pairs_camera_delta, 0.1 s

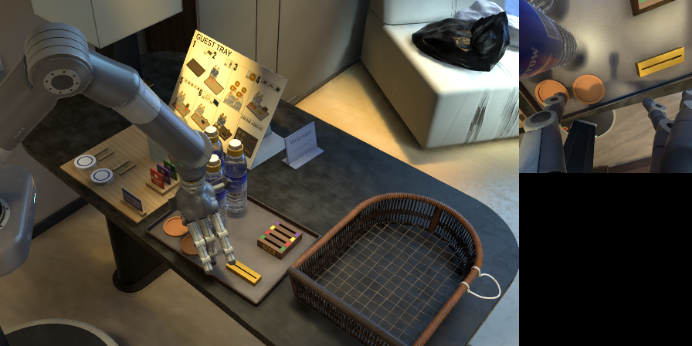R -156 164 1478, 1 78 62, 49 54 -68, 136, tips 0 -81 180, 30 124 157, 0 79 181, -30 124 158. Base. Camera 1934, 2 -75 -66

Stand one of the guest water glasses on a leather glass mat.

grip=+16 thumb thumb_x=+0 thumb_y=-12 thumb_z=-4 index index_x=+0 index_y=+0 index_z=+0 middle middle_x=+0 middle_y=+12 middle_z=-2 ring ring_x=+0 ring_y=+1 ring_z=-1 | base forward=+0 left=+0 turn_left=+0.0
